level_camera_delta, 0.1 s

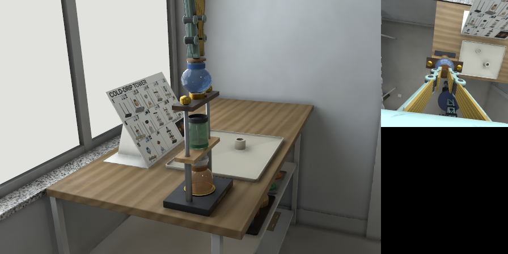R 10 111 1019, 0 100 0, 42 0 91, 20. Camera 546, -1 31 95, 100 3 0

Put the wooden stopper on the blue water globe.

R500501500500500500493
